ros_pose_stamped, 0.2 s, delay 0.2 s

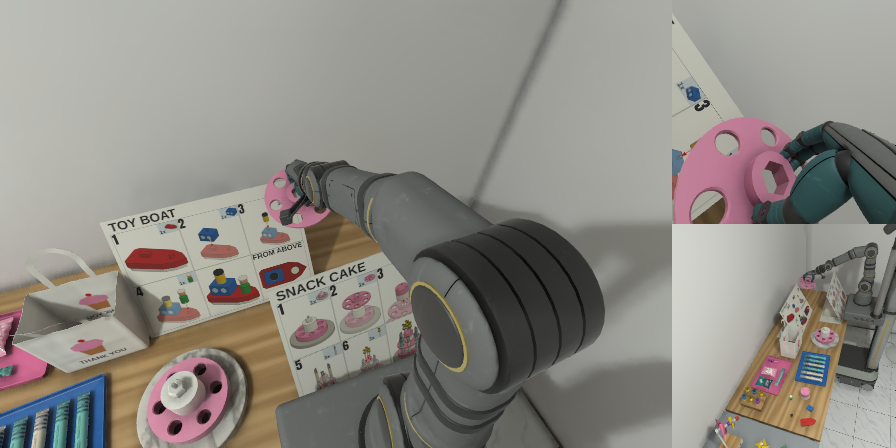R 517 38 309, 32 -7 -94, 94 16 31, 44, tips 12 11 104, 18 68 105, 3 66 105. Base. Camera 14 133 776, 63 -22 -75, -33 -94 0
pose: {position: {x: 0.5166, y: 0.0375, z: 0.3093}, orientation: {x: 0.643, y: 0.748, z: 0.081, w: 0.146}}
gripper: {position: 0.0439}
thumb: {thumb_x: 0.0123, thumb_y: 0.0108, thumb_z: 0.1043}
index: {index_x: 0.0177, index_y: 0.0685, index_z: 0.1051}
middle: {middle_x: 0.0029, middle_y: 0.0661, middle_z: 0.1048}
base: {forward: 0.0000, left: 0.0000, turn_left: 0.000}

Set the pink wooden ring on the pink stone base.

pose: {position: {x: 0.4777, y: 0.1550, z: 0.3095}, orientation: {x: 0.521, y: 0.837, z: 0.076, w: 0.147}}
gripper: {position: 0.0290}
thumb: {thumb_x: 0.0146, thumb_y: 0.0388, thumb_z: 0.0974}
index: {index_x: 0.0169, index_y: 0.0493, index_z: 0.1013}
middle: {middle_x: 0.0034, middle_y: 0.0578, middle_z: 0.1030}
base: {forward: 0.0000, left: -0.0001, turn_left: 0.000}
